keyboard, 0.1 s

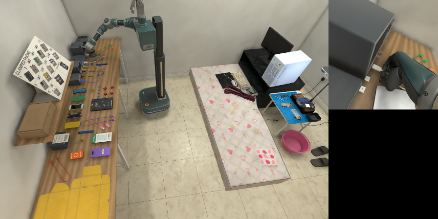R -887 1285 1770, -27 96 -3, -13 -1 99, 0, tips 17 38 105, 19 52 107, 7 44 68, -10 40 60, -21 40 54. Base. Camera 1305, -1 80 60, 100 1 0

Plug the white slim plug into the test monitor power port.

> a1 r1 s1 thumb -1 -3 2 index -1 3 3 ring 0 0 -2
